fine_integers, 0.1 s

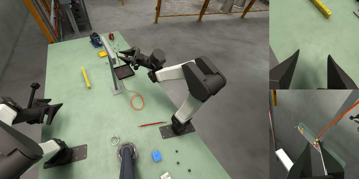R 432 -52 285, 34 89 31, -69 46 -55, 24. L 323 346 112, 55 -28 -79, -53 -85 -7, 75. Head -13 52. Camera -87 -17 638, 60 -14 -79, -22 -98 0
43240,-5244,28465,-10056,7796,4996,2437,32268,34622,11201,27443,-8256,9773,7500,-2220,9088

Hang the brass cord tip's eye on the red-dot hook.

43077,-5376,28360,-10029,7802,5038,2420,32267,34618,11197,27443,-8256,9770,7500,-2220,9092
